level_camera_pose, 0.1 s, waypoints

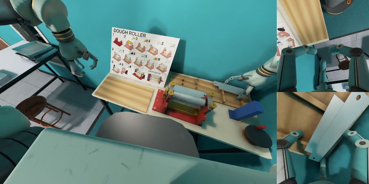R 638 485 352, 1 100 3, 41 -3 91, 118, tips 0 -67 147, 58 34 147, -57 33 147. L -257 315 346, 1 100 0, -13 0 -99, 35, tips 0 26 133, 22 -13 132, -22 -13 133. Base. Camera 514, 0 82 57, 100 0 0
R659621338501600503541497591118t500500500i500500500m500500500 L436579336501600500487500401035t500500500i500500500m500500500 B500500500

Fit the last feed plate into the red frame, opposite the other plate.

R660621338501600504540496592105t500505500i494495500m506496500 L436579336500600500488500401036m501500500
